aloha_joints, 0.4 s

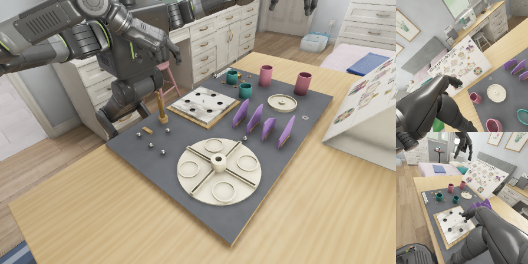R joints 118 68 -82 128 -64 64 -146, 336 -107 1091, -23 28 -93, 79 62 -1, 96, tips 15 -12 123, 24 105 124, 6 106 125, -10 40 67, -21 39 60. L joints 115 39 -68 82 74 -99 39, 565 257 1182, 0 0 -100, -100 0 0, 96, tips 15 12 123, 24 -105 124, 6 -106 125, -10 -40 66, -21 -39 60. Torso joints 232. Base. Camera 841 -497 1341, -51 55 -66, 76 65 -5
[2.011, 0.674, -1.194, 1.430, 1.292, -1.727, 0.675, 1.00, 0.015, 0.012, 0.123, 0.024, -0.105, 0.124, 0.006, -0.106, 0.125, -0.010, -0.040, 0.066, -0.021, -0.039, 0.060, 2.064, 1.193, -1.431, 2.241, -1.124, 1.124, -2.551, 1.00, 0.015, -0.012, 0.123, 0.024, 0.105, 0.124, 0.006, 0.106, 0.125, -0.010, 0.040, 0.067, -0.021, 0.039, 0.060, 0.232, 0.000, 0.000, 0.000]

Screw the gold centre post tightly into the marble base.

[2.011, 0.673, -1.194, 1.430, 1.292, -1.727, 0.675, 1.00, 0.015, 0.012, 0.123, 0.023, -0.106, 0.124, 0.006, -0.106, 0.125, -0.010, -0.040, 0.067, -0.021, -0.039, 0.060, 2.096, 1.197, -1.435, 2.262, -1.294, 1.229, -2.742, 1.00, 0.015, -0.012, 0.123, 0.023, 0.106, 0.124, 0.006, 0.106, 0.125, -0.010, 0.040, 0.066, -0.021, 0.040, 0.060, 0.232, 0.000, 0.000, 0.000]
